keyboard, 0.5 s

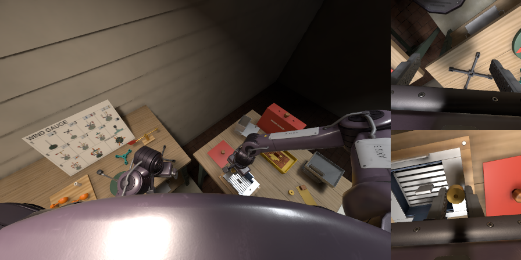R 214 761 217, 0 100 -1, -55 1 83, 27. L -146 609 148, 0 100 0, -100 0 1, 110. Base. Camera 843, 0 84 54, 100 0 0

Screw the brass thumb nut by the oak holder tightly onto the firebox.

R> f8 x11
